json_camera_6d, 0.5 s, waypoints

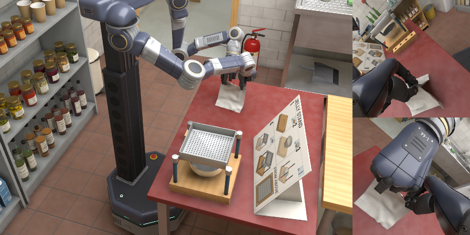R 322 -152 1887, 1 77 64, 31 -61 73, 0, tips 15 38 125, 25 48 125, 6 50 125, -10 43 56, -22 41 51. L 239 -173 1912, 1 77 64, 32 -61 73, 0, tips 15 -31 124, 23 -45 124, 6 -46 125, -10 -43 56, -22 -42 51. Base. Camera 1205, 0 -77 -64
{"right": {"position": [0.322, -0.152, 1.887], "rotation": [-0.949, -0.196, 0.246, 0.314, -0.611, 0.727], "gripper": 0.000, "thumb": [0.015, 0.038, 0.125], "index": [0.025, 0.048, 0.125], "middle": [0.006, 0.050, 0.125], "ring": [-0.010, 0.043, 0.056], "little": [-0.022, 0.041, 0.051]}, "left": {"position": [0.239, -0.173, 1.912], "rotation": [-0.947, -0.197, 0.252, 0.320, -0.608, 0.727], "gripper": 0.000, "thumb": [0.015, -0.031, 0.124], "index": [0.023, -0.045, 0.124], "middle": [0.006, -0.046, 0.125], "ring": [-0.010, -0.043, 0.056], "little": [-0.022, -0.042, 0.051]}, "base": [0.000, 0.000, 0.000]}

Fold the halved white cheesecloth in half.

{"right": {"position": [0.335, -0.224, 1.893], "rotation": [-0.944, -0.206, 0.259, 0.331, -0.608, 0.722], "gripper": 0.000, "thumb": [0.017, 0.053, 0.120], "index": [0.022, 0.041, 0.122], "middle": [0.006, 0.043, 0.122], "ring": [-0.010, 0.043, 0.056], "little": [-0.021, 0.040, 0.052]}, "left": {"position": [0.251, -0.241, 1.915], "rotation": [-0.942, -0.210, 0.263, 0.337, -0.604, 0.722], "gripper": 0.000, "thumb": [0.016, -0.042, 0.121], "index": [0.022, -0.042, 0.123], "middle": [0.006, -0.041, 0.123], "ring": [-0.011, -0.043, 0.056], "little": [-0.022, -0.042, 0.051]}, "base": [0.000, 0.000, 0.000]}
